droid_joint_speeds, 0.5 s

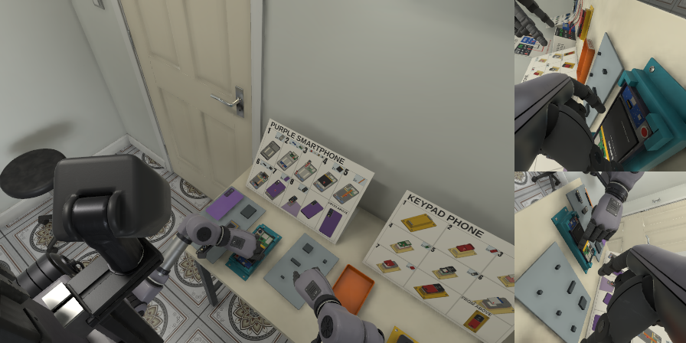R joints 15 25 116 -120 83 106, 482 -162 142, 57 3 -82, 8 99 8, 72, tips 15 -13 123, 26 105 125, 5 44 74, -11 40 66, -27 38 59. L joints 6 2 108 -140 75 89, 501 76 42, 60 0 -80, -11 99 -9, 46, tips 15 -5 125, 24 -87 126, 5 -44 70, -12 -41 62, -27 -37 57. Torso joints 379. Base. Camera 131 -240 1021, 50 41 -76, 64 -77 1

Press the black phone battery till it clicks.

[0.00, 0.00, 0.00, 0.00, 0.00, 0.00, 0.26, 0.000, 0.000, 0.000, 0.000, 0.000, 0.000, 0.000, 0.000, 0.000, 0.000, 0.000, 0.000, 0.000, 0.000, 0.000, 0.03, 0.01, 0.04, -0.01, 0.06, 0.05, 0.53, 0.000, 0.000, 0.000, 0.000, 0.000, 0.000, 0.000, 0.000, 0.004, 0.000, 0.000, 0.002, 0.001, 0.001, 0.002, 0.000, 0.000, 0.000, 0.000]
